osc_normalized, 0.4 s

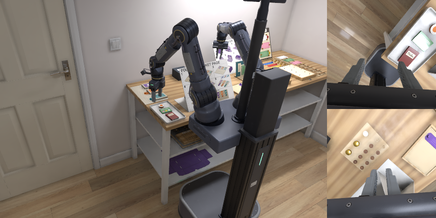R 598 -366 243, 0 0 -100, -68 -73 0, 17. L 332 324 201, 0 0 -100, 54 -84 0, 65. Base. Camera -813 947 945, 73 -43 -53, -49 -87 2

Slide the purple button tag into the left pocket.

[0.001, 0.006, 0.001, 0.000, 0.000, 0.000, 0.69, 0.001, 0.006, -0.002, 0.000, 0.000, 0.000, -0.19, 0.000, -0.051, 0.000]
